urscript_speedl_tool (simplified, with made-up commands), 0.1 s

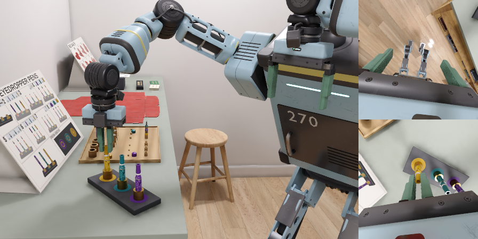R -199 411 949, 1 100 1, 99 -1 -12, 12. L 259 200 757, 0 100 0, -71 0 71, 110. Base. Camera 526, 1 32 95, 100 -2 0

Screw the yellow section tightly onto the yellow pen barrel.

right: speedl(in_tool([0.000, 0.000, 0.000, 0.02, 0.01, -1.14]), a=5)
right: rq_move(192)
left: speedl(in_tool([0.000, 0.000, 0.000, 0.00, 0.00, 0.00]), a=5)
left: rq_move(0)
set_base([0.000, 0.000, 0.00])
